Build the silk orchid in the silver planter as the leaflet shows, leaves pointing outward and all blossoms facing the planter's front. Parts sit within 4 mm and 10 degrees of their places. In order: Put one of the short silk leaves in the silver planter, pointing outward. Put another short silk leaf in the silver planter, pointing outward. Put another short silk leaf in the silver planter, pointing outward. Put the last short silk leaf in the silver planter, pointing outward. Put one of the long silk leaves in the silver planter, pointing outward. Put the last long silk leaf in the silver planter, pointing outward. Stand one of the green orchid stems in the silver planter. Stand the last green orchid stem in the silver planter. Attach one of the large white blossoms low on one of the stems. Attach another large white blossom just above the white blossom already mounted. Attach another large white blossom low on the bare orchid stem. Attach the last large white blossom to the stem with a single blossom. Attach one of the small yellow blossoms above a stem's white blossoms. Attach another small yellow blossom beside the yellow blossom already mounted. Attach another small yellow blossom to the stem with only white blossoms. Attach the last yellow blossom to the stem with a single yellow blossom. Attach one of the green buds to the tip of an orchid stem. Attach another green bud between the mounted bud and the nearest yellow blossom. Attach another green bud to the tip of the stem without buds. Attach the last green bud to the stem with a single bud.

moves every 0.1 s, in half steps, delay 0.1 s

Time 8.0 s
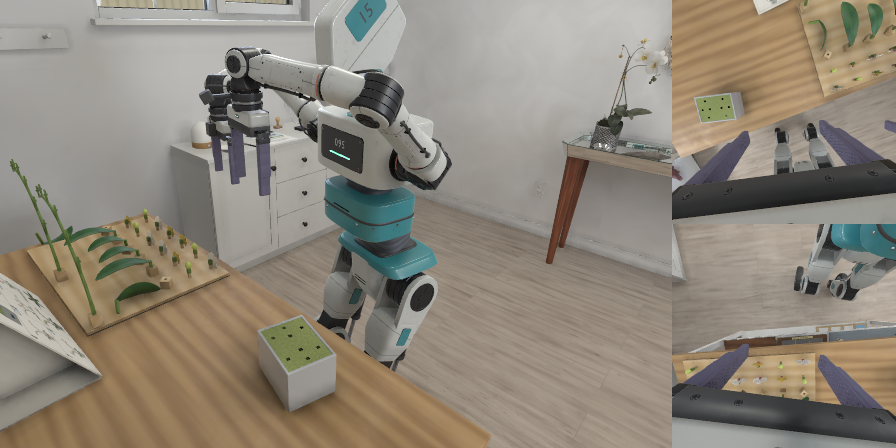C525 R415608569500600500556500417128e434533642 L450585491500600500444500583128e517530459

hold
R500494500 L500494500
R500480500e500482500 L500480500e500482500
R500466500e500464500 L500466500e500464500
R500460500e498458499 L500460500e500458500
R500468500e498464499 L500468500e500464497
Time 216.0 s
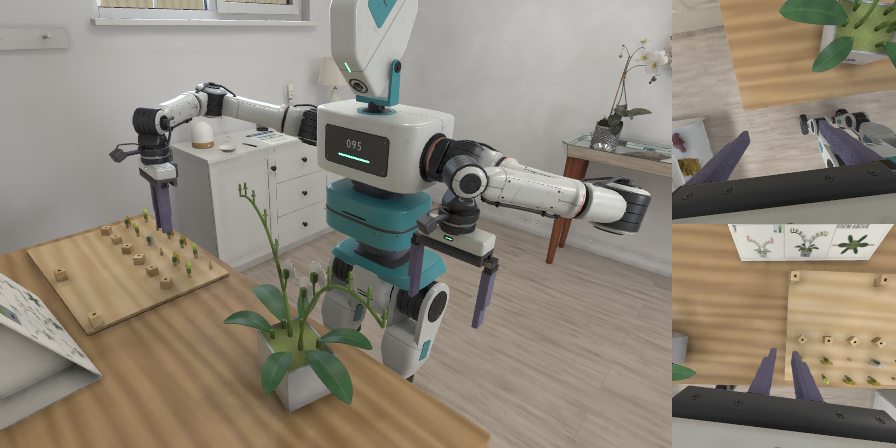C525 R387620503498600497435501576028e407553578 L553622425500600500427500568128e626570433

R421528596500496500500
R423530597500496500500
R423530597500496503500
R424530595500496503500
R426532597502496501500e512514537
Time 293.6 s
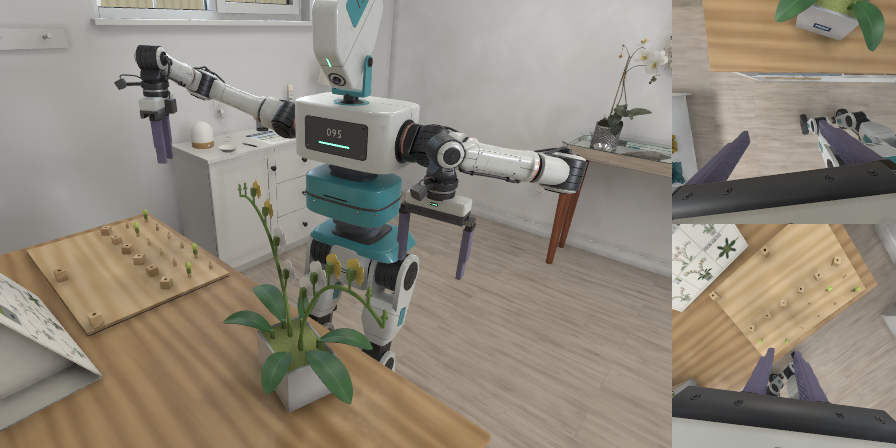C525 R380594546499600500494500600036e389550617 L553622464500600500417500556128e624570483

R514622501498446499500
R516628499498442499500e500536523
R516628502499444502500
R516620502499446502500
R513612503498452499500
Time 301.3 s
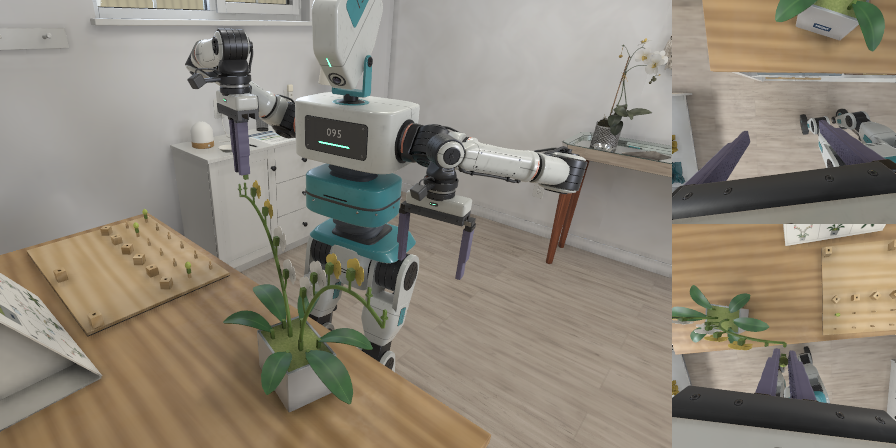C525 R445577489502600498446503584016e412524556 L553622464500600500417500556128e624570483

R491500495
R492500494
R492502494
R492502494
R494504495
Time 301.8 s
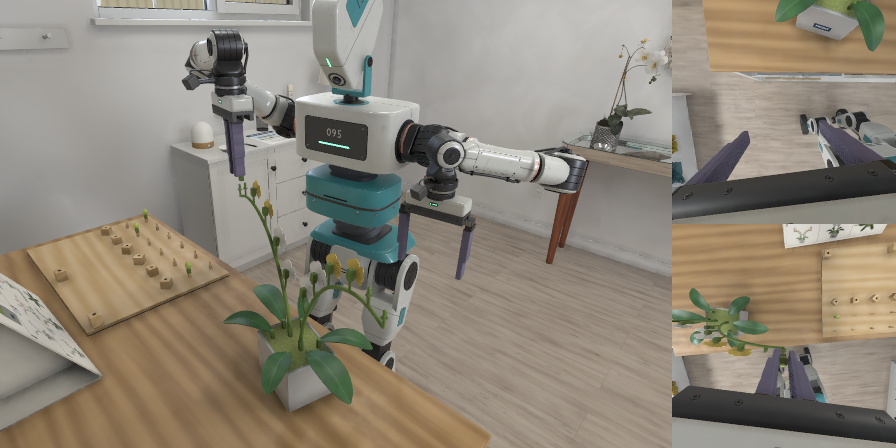C525 R443577487502600498446503584016e411525556 L553622464500600500417500556128e624570483

R495506496
R497510498
R498510499
R500510500
R500508500
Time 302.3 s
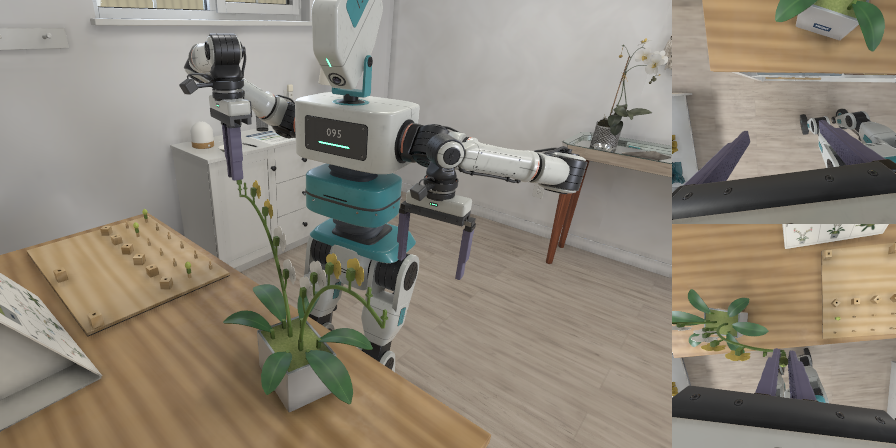C525 R442580486502600498446503584016e411526555 L553622464500600500417500556128e624570483

R500508500
R500510500
R500508500
R500504500
hold
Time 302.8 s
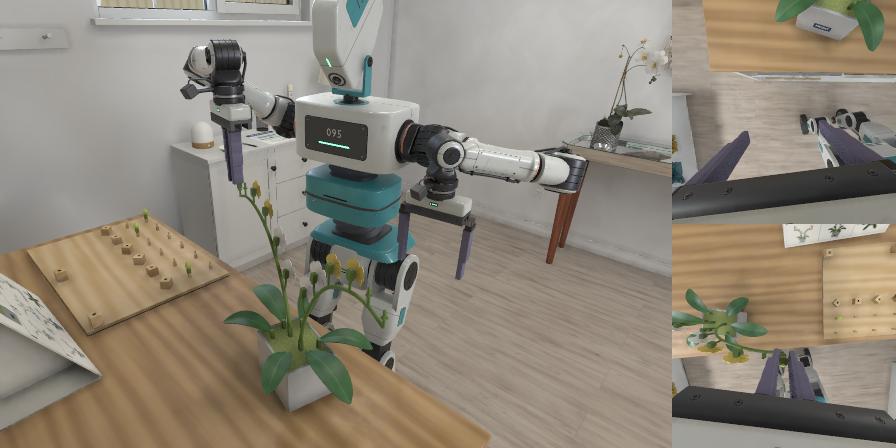C525 R442582486502600498446503584016e410527555 L553622464500600500417500556128e624570483

hold
R500500500500500500510
R500500500500500500508
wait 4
R500498500
R497484500
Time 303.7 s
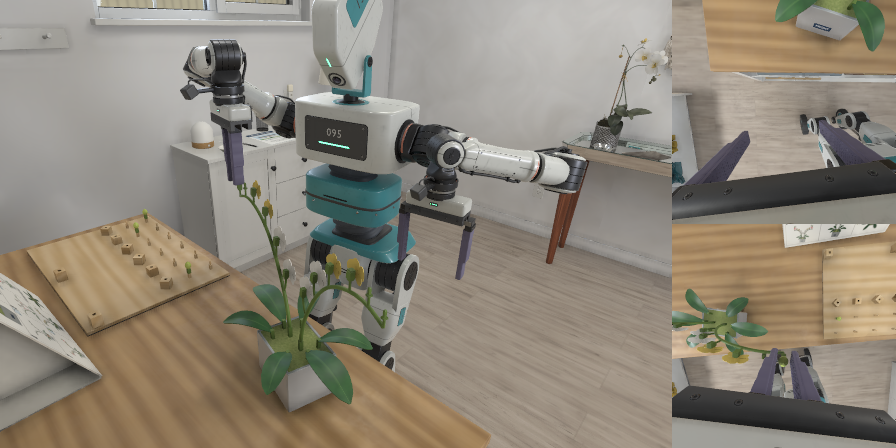C525 R442582486502600498446503584024e410527555 L553622464500600500417500556128e624570483

R494464498
R482460507
R468470518500498500500
R442490539500496500500
R418510558502494501500
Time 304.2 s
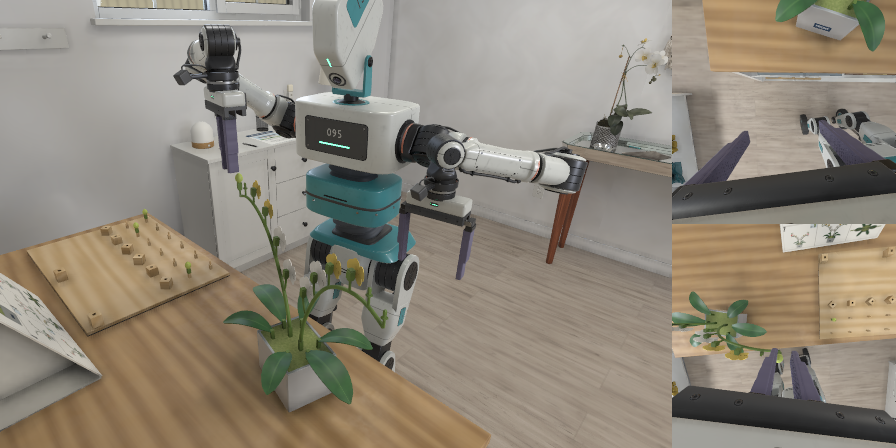C525 R437574489502600498445503583024e408526560 L554622464500600500417500556128e624570483

R405526571502494501500
R401534576500494500512
R402540578502494501500e450534591
R401544580502496501500
R402544578502496501500
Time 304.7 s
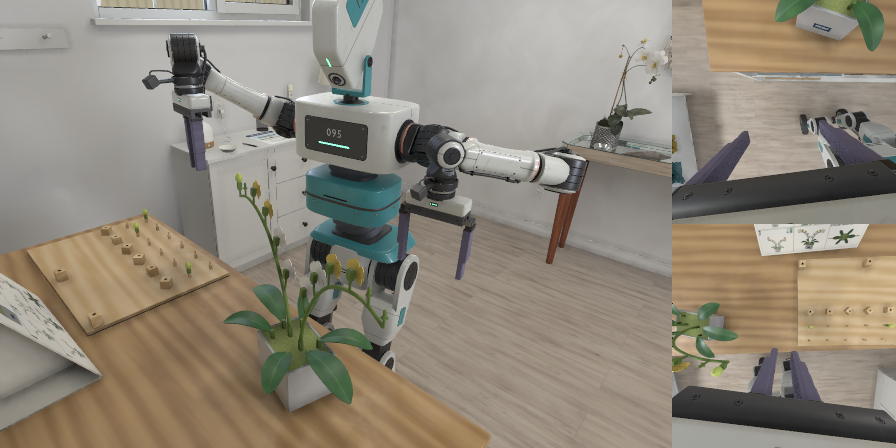C525 R411582509501600498440502580024e392535584 L553622464500600500417500556128e624570483

R403546580502494501500
R405548578
R405550578502496501500
R406552579502496501500e493542571
R406554579502496501500e499540567
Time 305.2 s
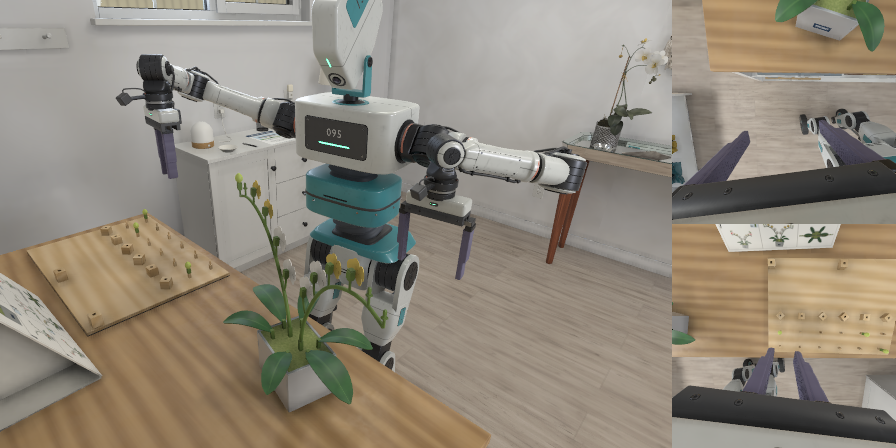C525 R384596530501600498437502578036e387549606 L553622464500600500417500556128e624570483

R406554579502496501500e502540560
R406556579502494501500
R407556578
R410560577502496501500
R411562576503494502500
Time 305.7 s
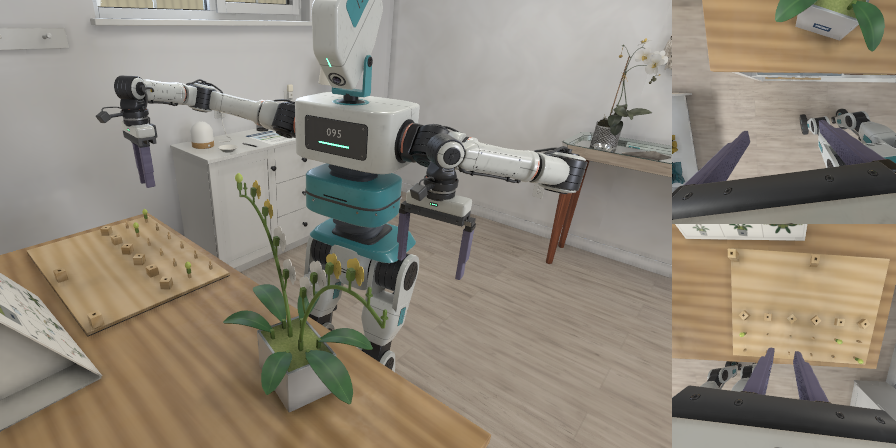C525 R358611552501600498434502575036e388560620 L553622464500600500417500556128e624570483

R413566577502494504500
R414570575500496503500
R418572573500496503500
R426578567500494503500
R436582560500494503500
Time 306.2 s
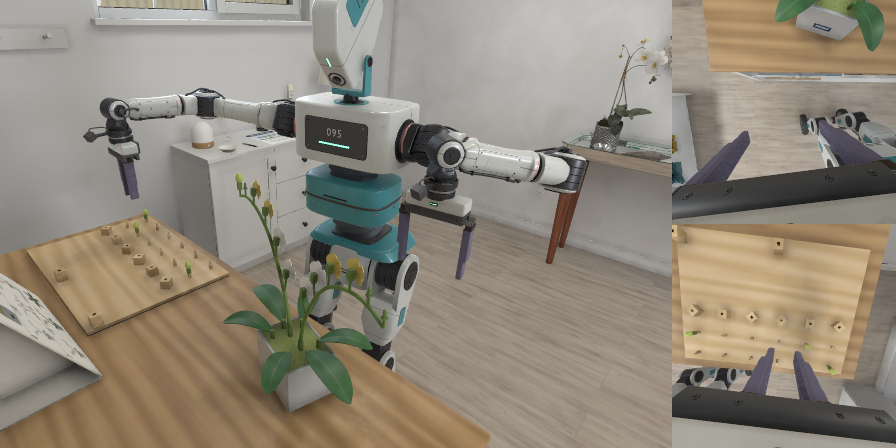C525 R335630572501600500430501571036e389565624 L553622464500600500417500556128e624570483

R453576545
R471564528
R487544513
R496526505
R500512500
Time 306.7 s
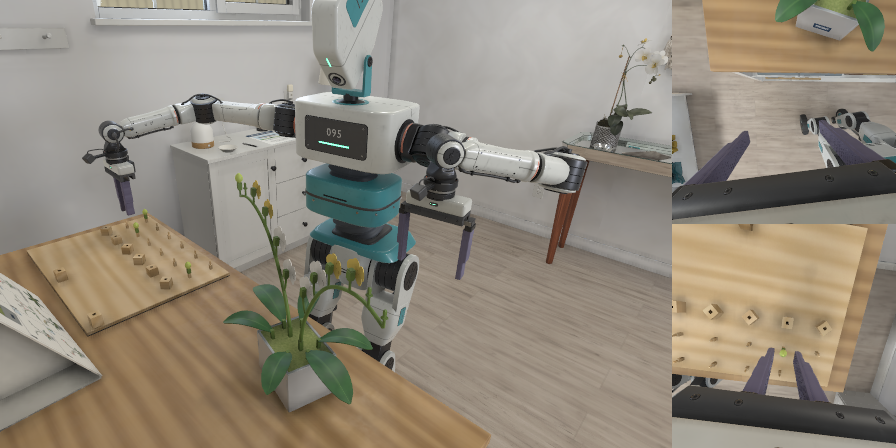C525 R326647582500600500429500570036e388568622 L553622464500600500417500556128e624570483

hold
R501500498500498500500
hold
hold
R502516501
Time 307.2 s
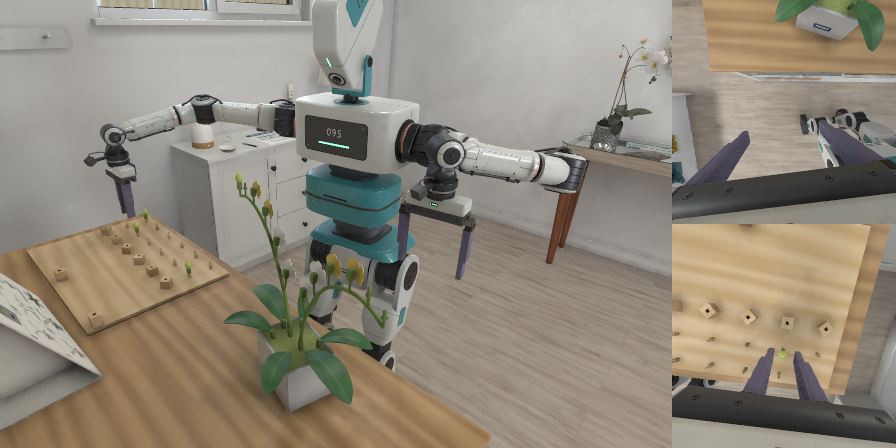C525 R326648582500600500428500569036e388568623 L553622464500600500417500556128e624570483

R503536502e500498497 Le500502500
R506550505
R506554505
R506546505
R502530504
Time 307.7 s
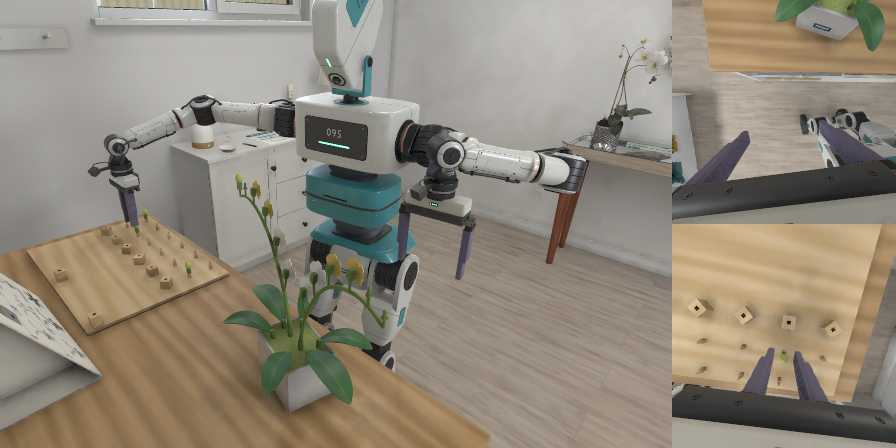C525 R328660583500600500428500569036e388569621 L553622464500600500417500556128e624570483

R502514501
hold
R500500500
R500500500500500500464
hold
R500500500
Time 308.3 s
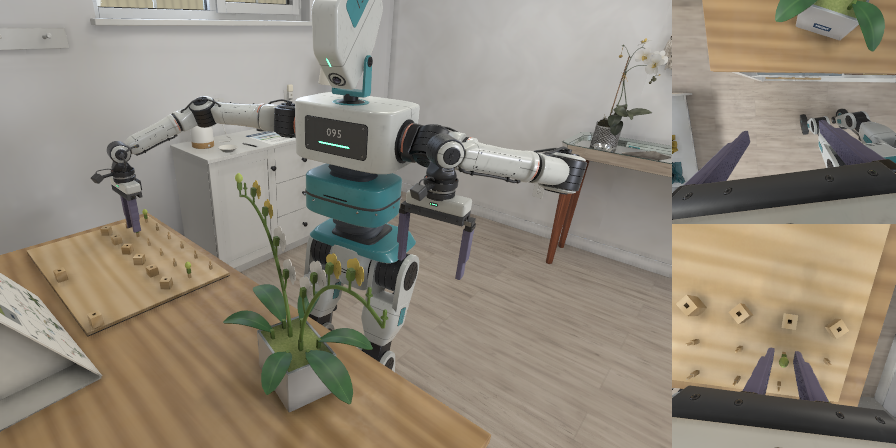C525 R328662583500600500428500569036e388570621 L553622464500600500417500556128e624570483

hold
hold
hold
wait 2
R500480500
R501458498
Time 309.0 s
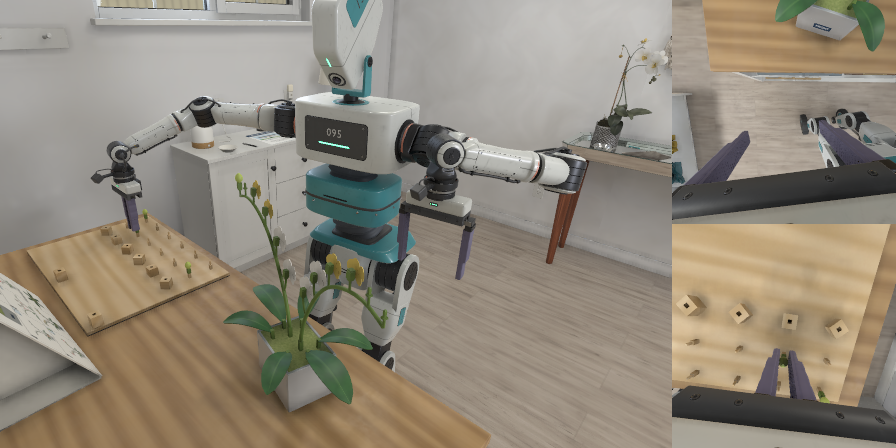C525 R328662583500600500428500569016e388569622 L553622464500600500417500556128e624570483

R510440490500502500500
R524430478
R545422461500504500500
R566418447
R578418439500504497500
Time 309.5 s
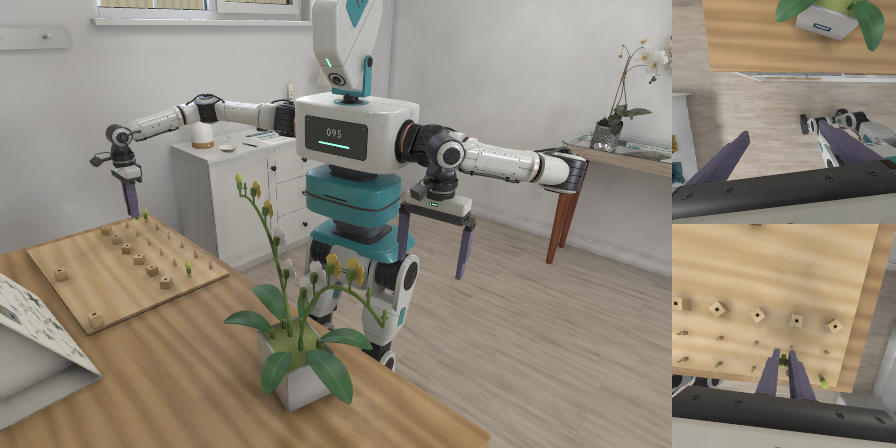C525 R335643577499600499429499571016e391568629 L553622464500600500417500556128e624570483

R583420435500506497500
R587424433500506497500
R590426433500504497500
R592428432500504497500
R592430432500504497500e488468466
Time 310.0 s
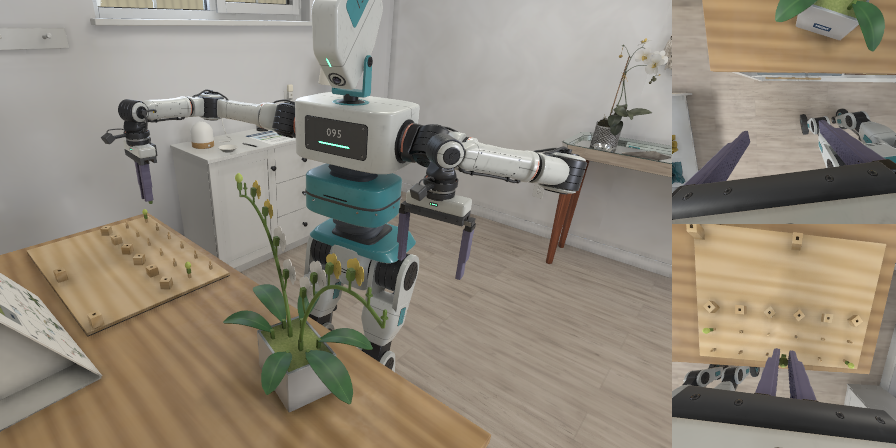C525 R358622559499600499433500574016e390565627 L553622464500600500417500556128e624570483

R594432434501504496500e488458460
R595432432500504497500
R597434430500504497500
R597434430500504497500
R597436430500504497500
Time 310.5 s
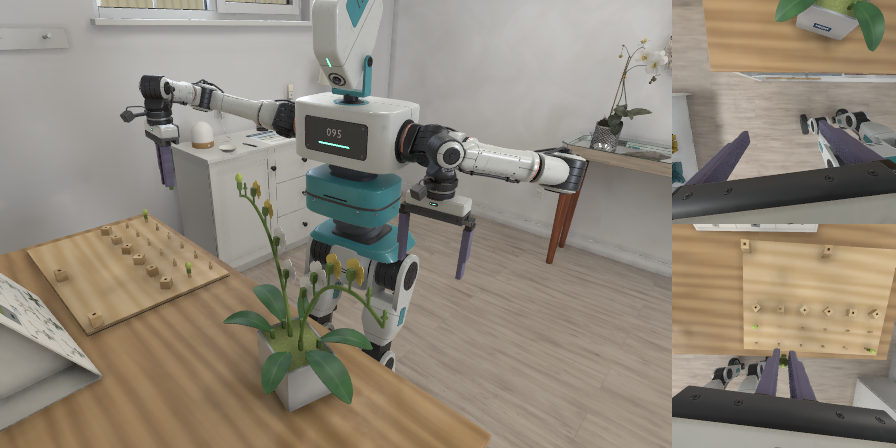C525 R384603542499600499436500577016e387553613 L553622464500600500417500556128e624570483

R595438429500504497500
R595438429500504497500e510438422
R596440428500504497500e519434416
R595442426498504499500e526438414
R594444424498504499500e534442413
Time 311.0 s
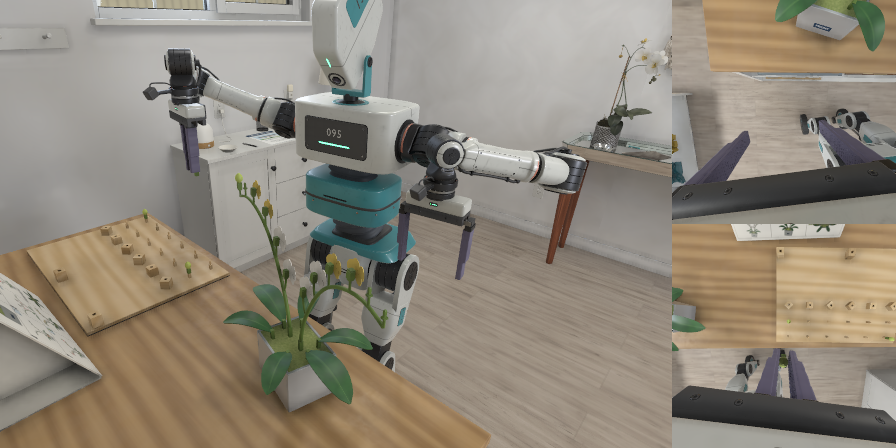C525 R410586523500600499439500579016e391536590 L553622464500600500417500556128e624570483

R594446424498504499500
R594448421498504499500
R593454418498506499500
R590460416498506499500
R584470413498506499500
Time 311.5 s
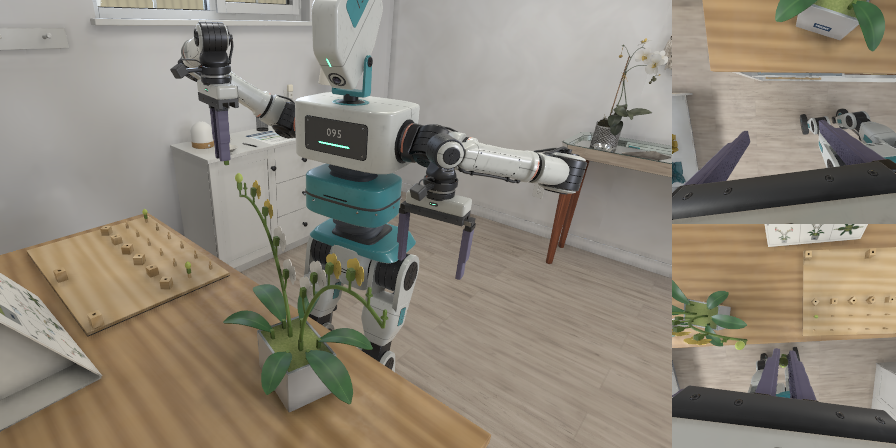C525 R436572501500600500443500582016e407523564 L553622464500600500417500556128e624570483

R576484415497506500500
R553506427
R530520445496502499500
R508524466
R498518486
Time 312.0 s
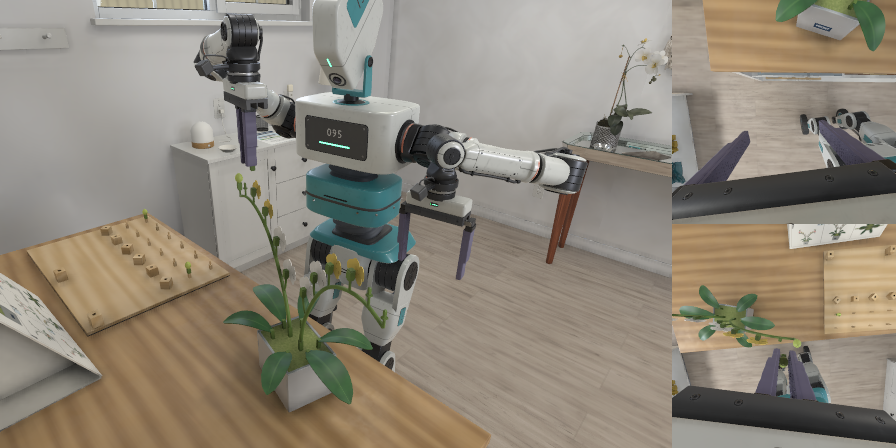C525 R452571482500600498446502584016e420523549 L554622464500600500417500556128e624570483

R495510496
hold
hold
R500500500
hold
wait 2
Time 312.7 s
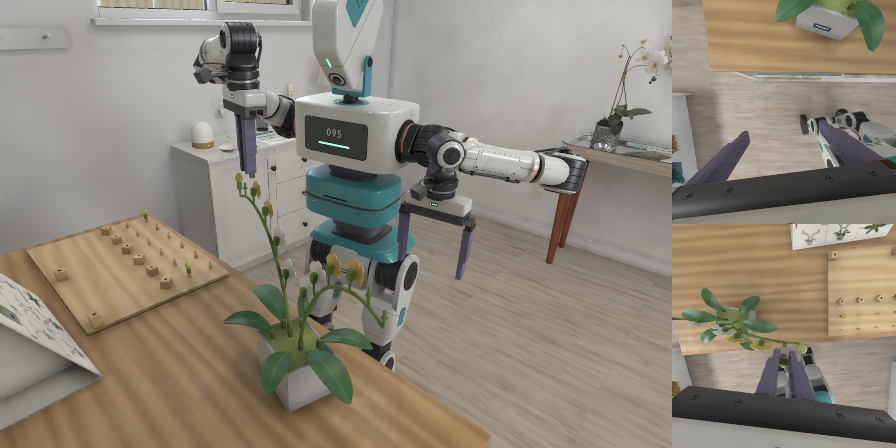C525 R451573481500600498446502584016e419524549 L553622464500600500417500556128e624570483

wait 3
R497500498
R492500494
R489500494
R489502494
R489502494
R492502494498500499500
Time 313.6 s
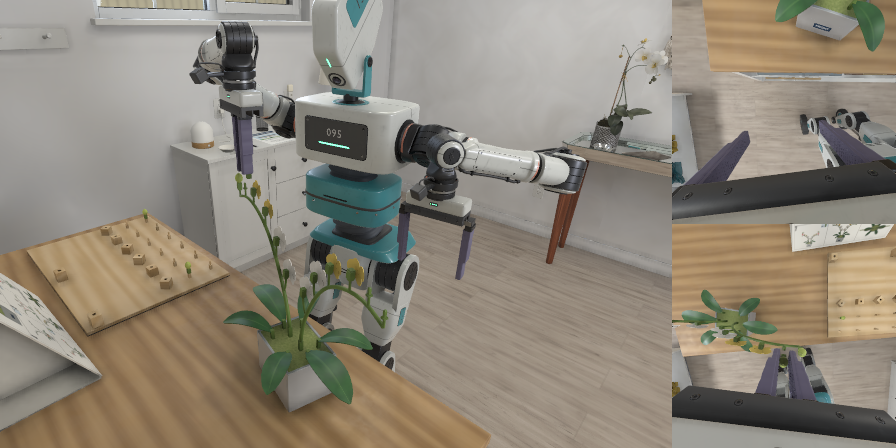C525 R449573480500600498446502584016e419525548 L553622464500600500417500556128e624570483

R494504495
R492506497
R494508498
R498510499
R501510498
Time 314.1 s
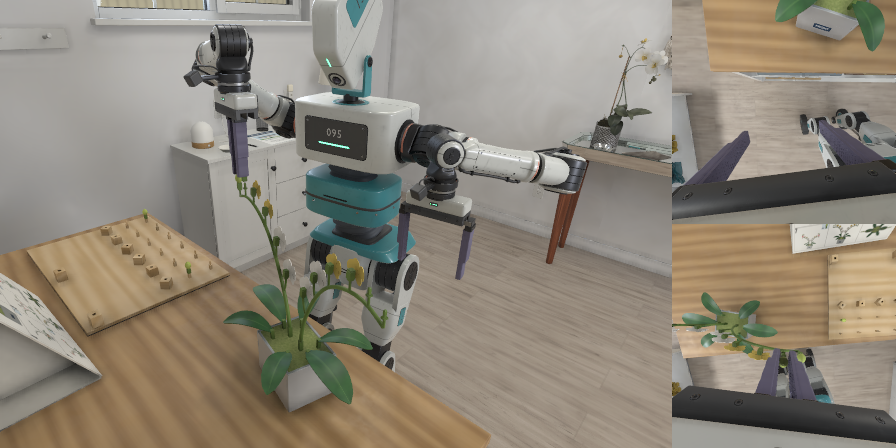C525 R447575479501600497446503584016e418526548 L553622464500600500417500556128e624570483

R501508498
R500508500
R500510500
R500510500
hold
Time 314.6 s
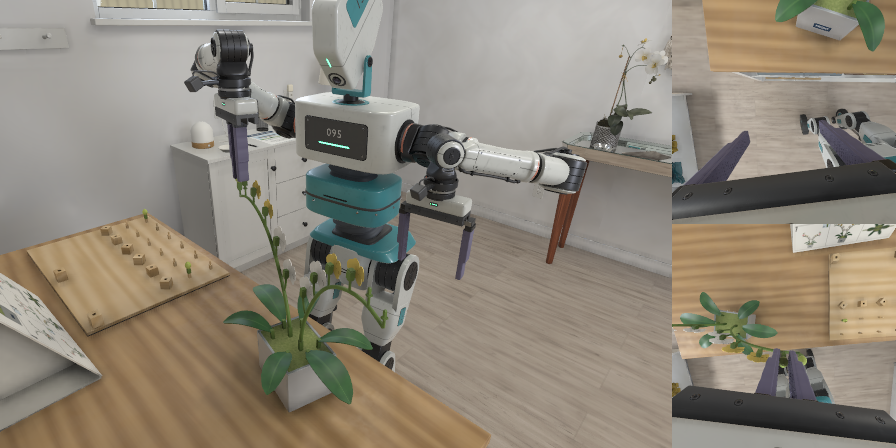C525 R447578479501600497446503584016e417527548 L553622464500600500417500556128e624570483

hold
R500500500501500498510
R500500500501500498508
R500500500500500500500
hold
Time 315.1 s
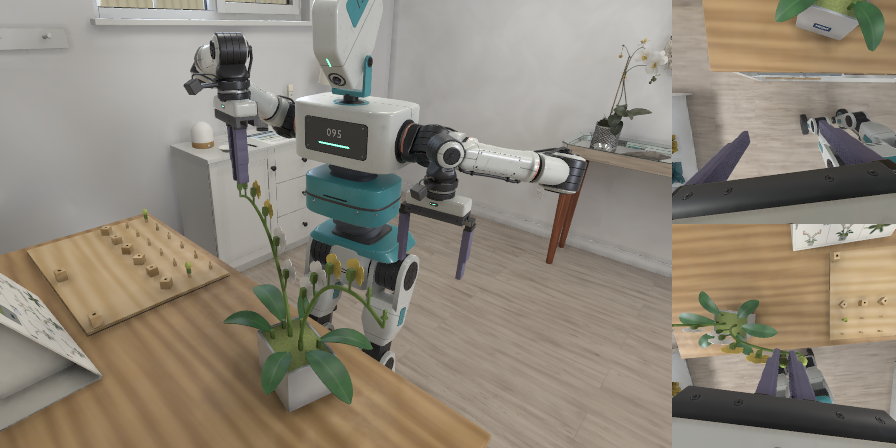C525 R447578479502600498446503584025e417527548 L553622464500600500417500556128e624570483

hold
R498488499
R496468499
R486460505
R472466516500498500500e495484519
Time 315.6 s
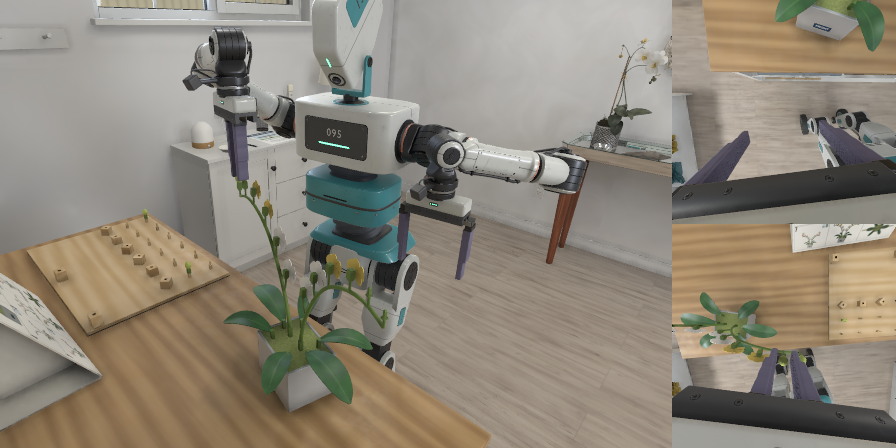C525 R446574479501600497446503584024e418525548 L553622464500600500417500556128e624570483

R448484535500496500500
R425508558502494501500
R409526572502494501500
R406536579500494500512
R407544582500492500500
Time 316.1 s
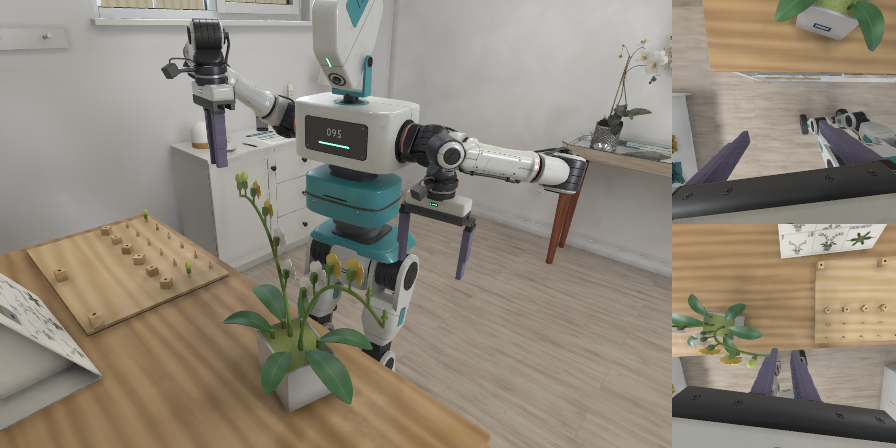C525 R428574492501600497442503582024e403528565 L553622464500600500417500556128e624570483

R407548582503492500500
R408550580504494501500e453538587
R409552582502496501500
R412552581502494501500
R411554583502494501500
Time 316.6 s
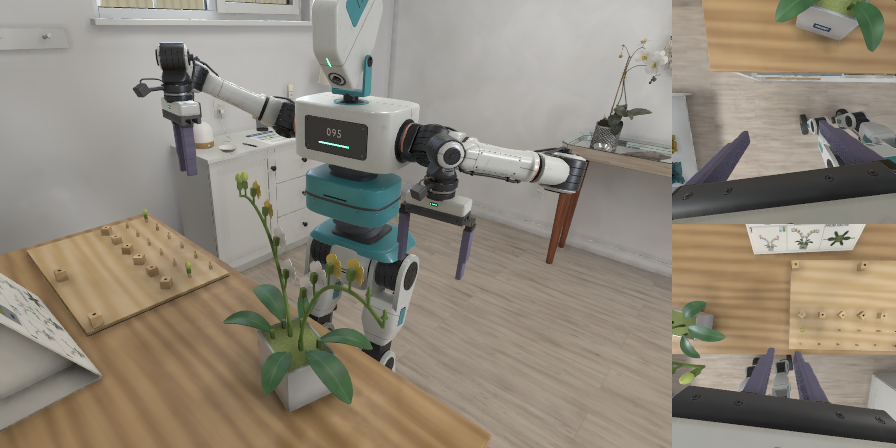C525 R403588514501600497437503578036e389540590 L553622464500600500417500556128e624570483

R412556581502496501500
R414556582502496501500
R414556582503494500500
R414558582503494500500
R415560581502496501500
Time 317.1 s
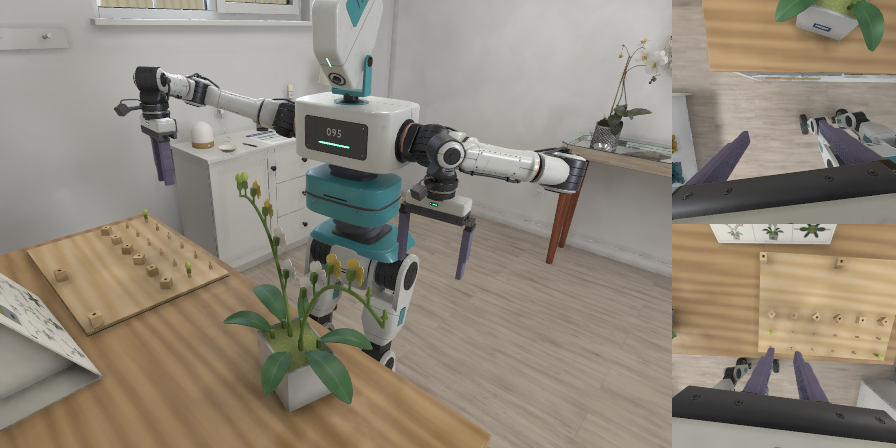C525 R378603537501600499433502574036e387555612 L553622464500600500417500556128e624570483

R415560581500496503500
R415558581500496503500
R415558581502496501500
R417560582502494501500
R417562582
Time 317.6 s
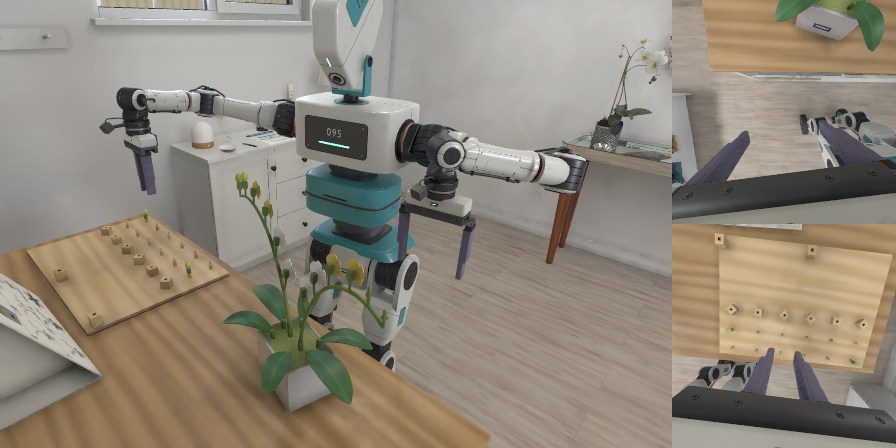C525 R355620559501600499430502571036e390564626 L553622464500600500417500556128e624570483

R415562581500496503500
R415562581500496503500
R415560581500496503500
R416560579
R423556574502498501500e488496473 Le500502500
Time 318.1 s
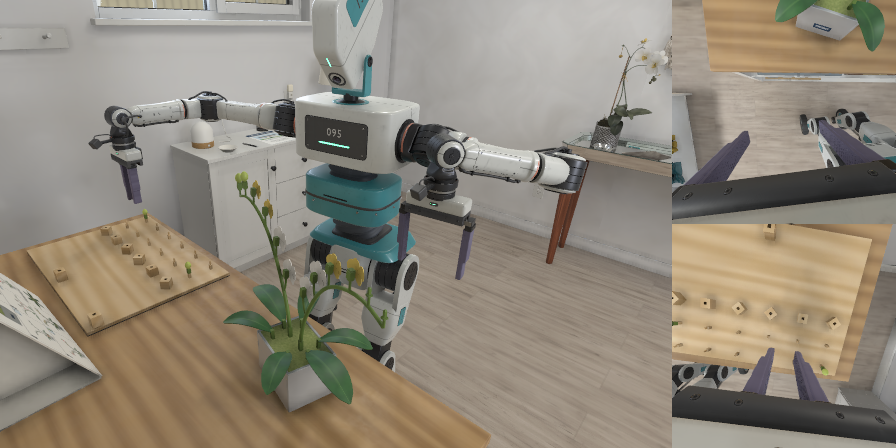C525 R331637582501600499427501569036e390568627 L553622464500600500417500556128e624570483

R430550565e485496461
R442536549e486500462
R459528534e490506467
R474516518500498503500e494506478
Re498500493
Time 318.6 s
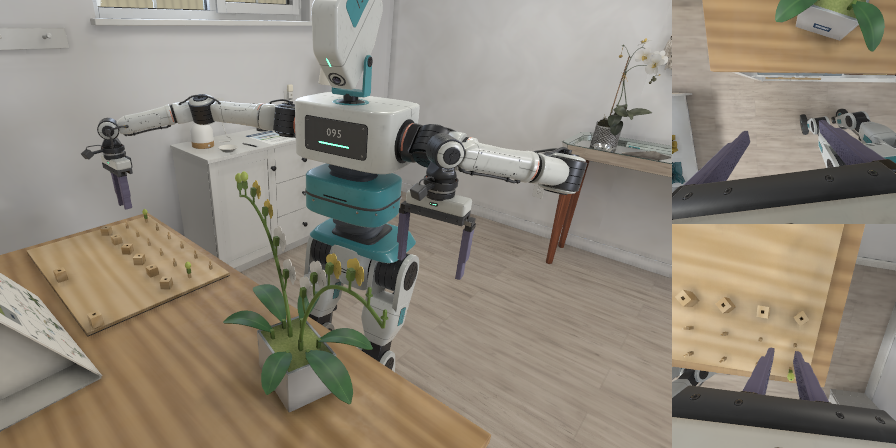C525 R316648597501600500427501568036e387568618 L553622464500600500417500556128e624571483

R496500499500500503500
hold
hold
B495500498
B484500494
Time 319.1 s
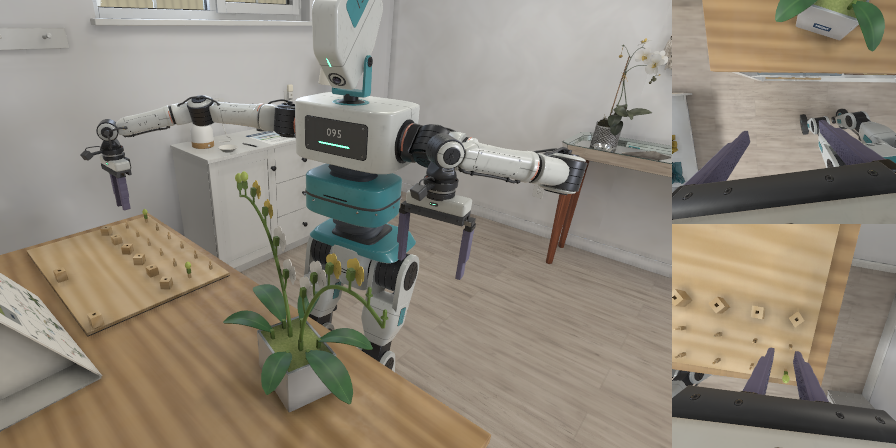C525 R315648597500600500426500568036e387568619 L553622464500600500417500556128e625571484

B474500491
B472500491
B483500494
hold
R498502493
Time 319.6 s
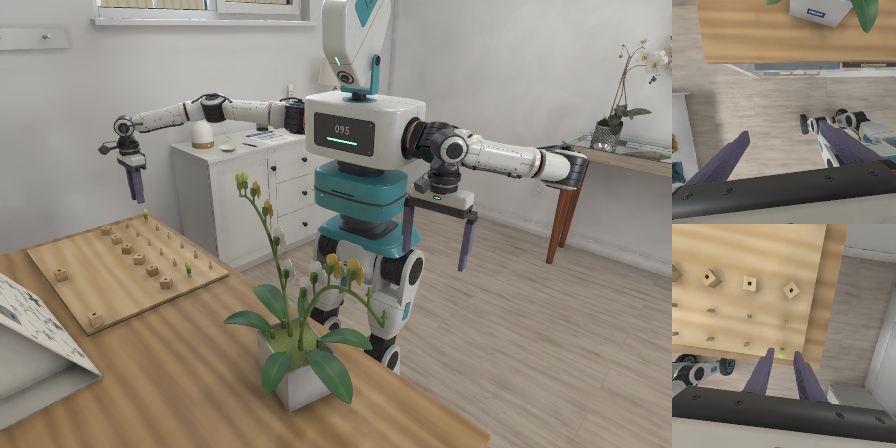C525 R323648612499600500428500570036e394568631 L557622473500600500419500558128e628571489

hold
hold
hold
hold
hold
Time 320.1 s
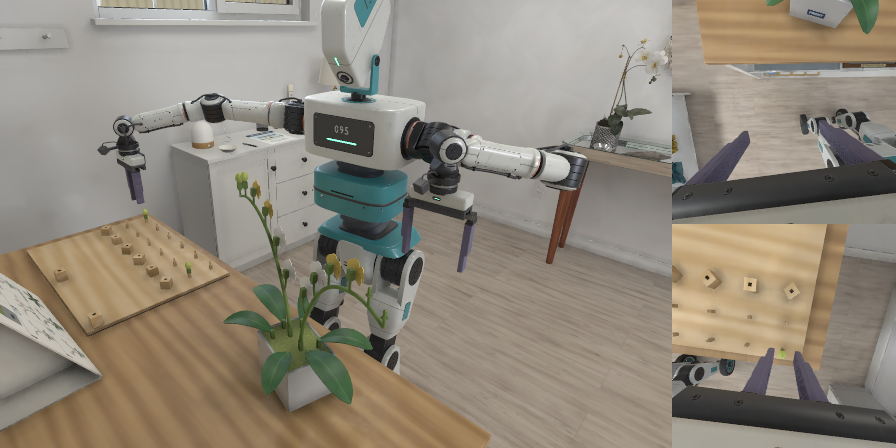C525 R322648610499600500428500570036e394568630 L556622472500600500418500558128e628571489

hold
R503516502
R505536504
R506552505
R506556505
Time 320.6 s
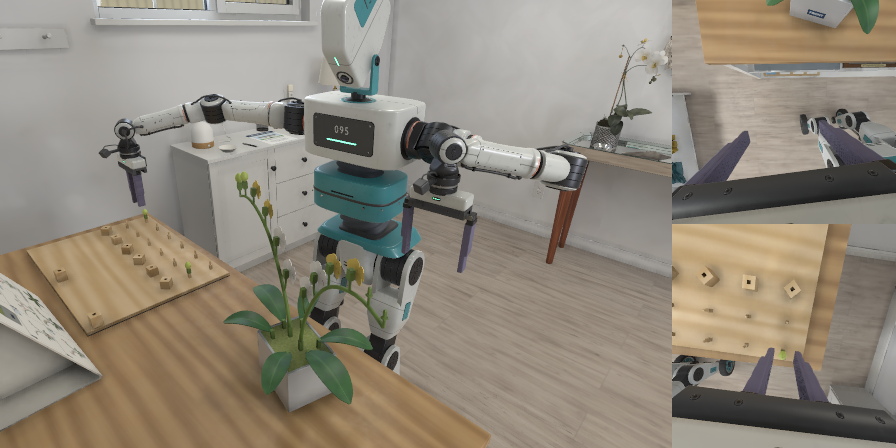C525 R323653611500600500428500570036e394570630 L556622472500600500418500558128e628571489

R506544505
R503530502
R502514501
R500504500
hold
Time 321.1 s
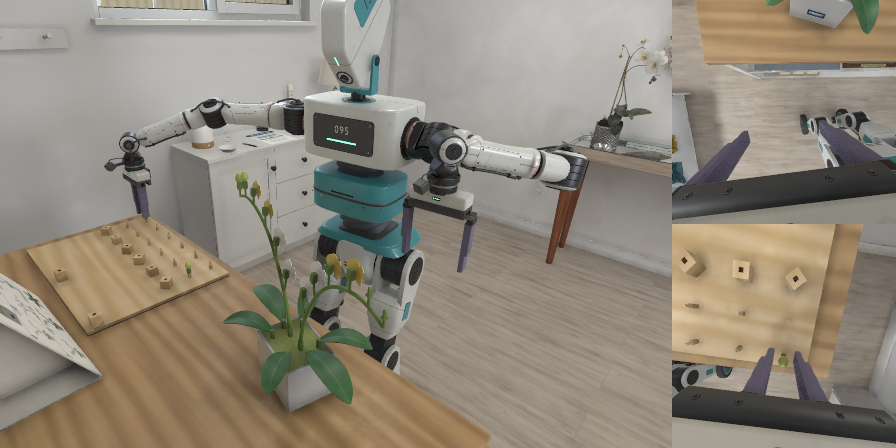C525 R324662612500600500428500570036e394572629 L556622472500600500418500558128e628571489

R500500500500500500464
hold
hold
hold
hold
hold
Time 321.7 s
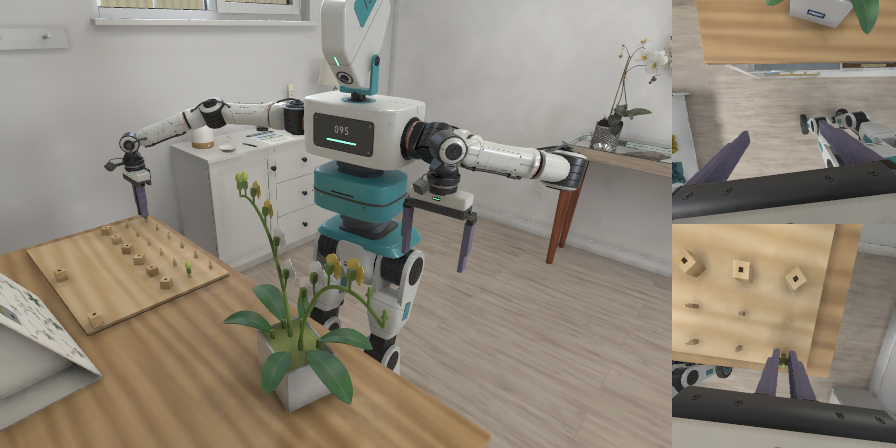C525 R324662612500600500428500570016e394572629 L556622472500600500418500558128e628571489

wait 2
R500482500
R500462500
R502446494500504500500
R505434486498512499500
R514422468500530500500
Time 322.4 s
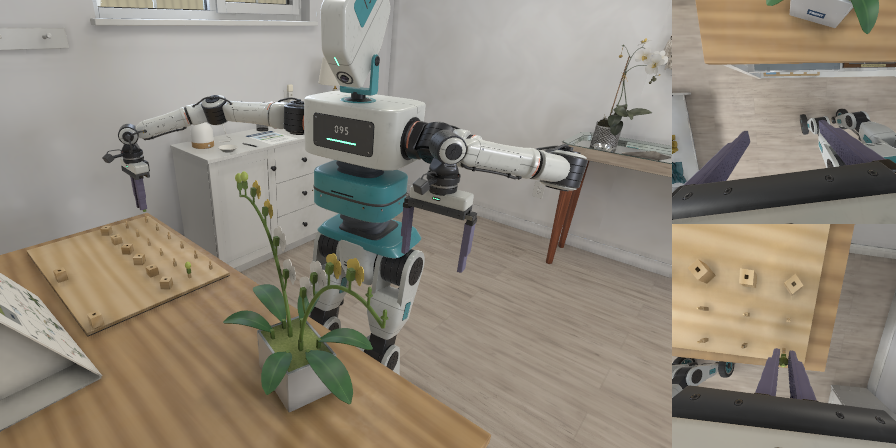C525 R324651610499600499431500573016e395569633 L556622472500600500418500558128e628571489

R523414450501548498500
R528412434501556498500
R533416424501558498500
R535420418500558500500
R536420417500556500500e491468473
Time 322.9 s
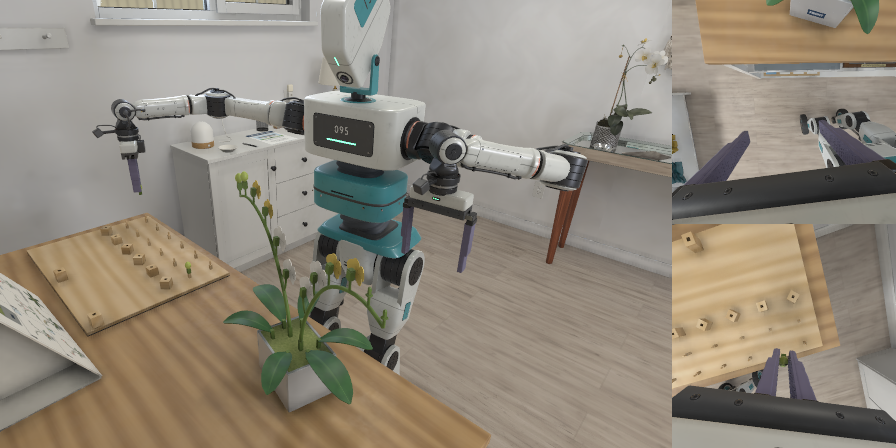C525 R332628593499600500475499597016e395564634 L556622472500600500418500558128e628571489

R537422415501554498500e491468465
R536422414501554498500e490470457
R537426415501552498500e489466449
R536428417500548500500e493462450
R532436426500536500500
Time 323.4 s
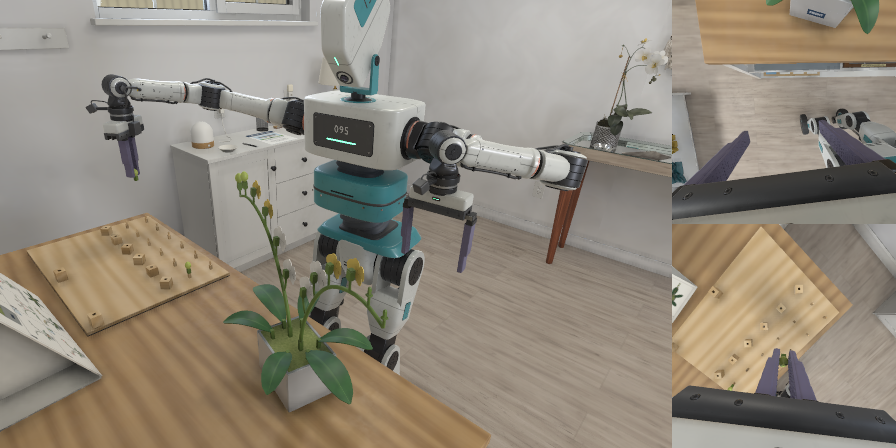C525 R342607569499600502524499597016e393555622 L556622472500600500419500558128e628571489

R526446440500524500500
R520460455498514499500
R514474468
R505488484
R501496496
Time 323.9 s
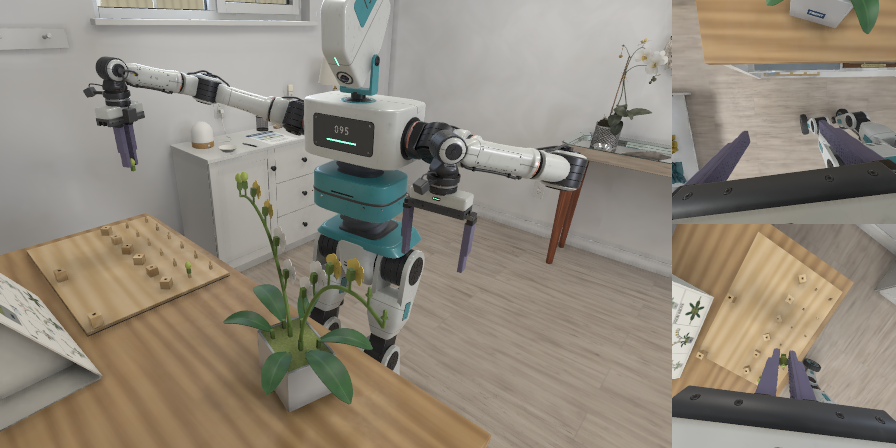C525 R347597558500600501535499594016e393550614 L556622472500600500418500558128e628571489

hold
hold
hold
B501500504
B503500511
B504500520
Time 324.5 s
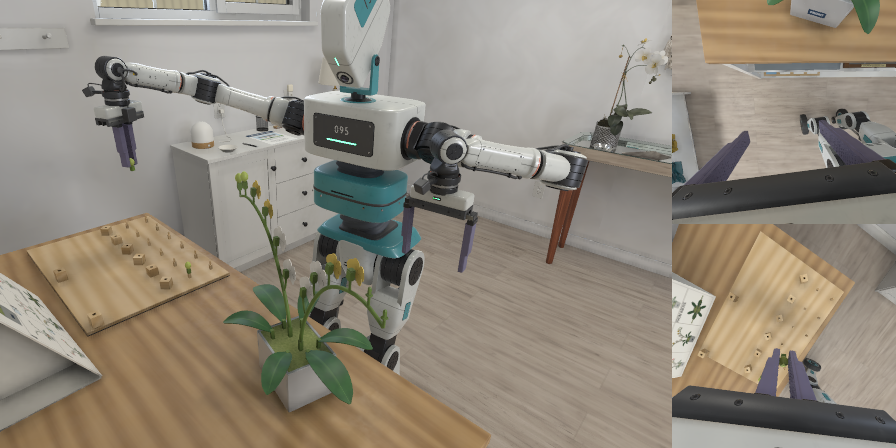C525 R347597556500600501534499594016e392550612 L558622472500600500418500557128e629571490

B505500527
R501500498 B507500535
R500500497 L502500501 B509500542
B510501549
B511501555
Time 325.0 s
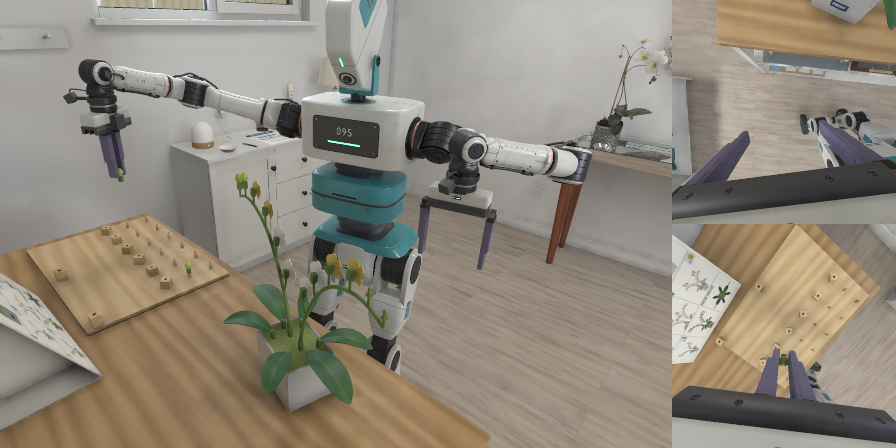C525 R351597527500600501520499598016e387550589 L571622474500600500410500544128e639571503

R503498500502500501500 B512501561
R501500498 B513501566
B515501570
L503500500 B515501574
B516501578
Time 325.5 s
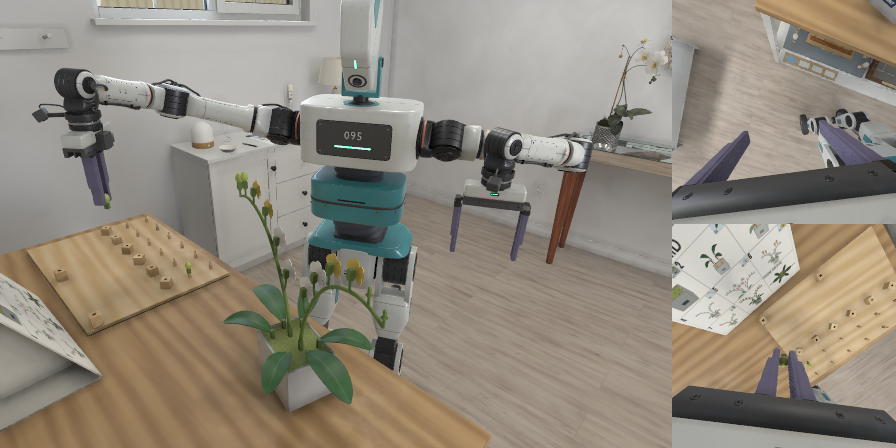C525 R367597477499600502494498600016e386549546 L593622483500600500402500520128e651571528

B516501580
B516501581
R501500498 B516501582
B517501582
B517501581
